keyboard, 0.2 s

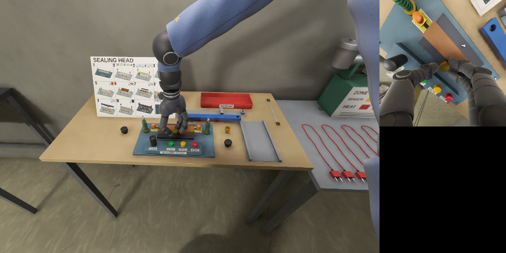R -67 510 511, 0 100 0, 77 0 64, 22, tips 0 -22 176, 15 22 179, -15 24 179. Base. Head -4 43. Camera 573, 0 69 72, 100 0 0

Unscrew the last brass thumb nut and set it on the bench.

> a1 w1 e22 middle 0 -1 -1
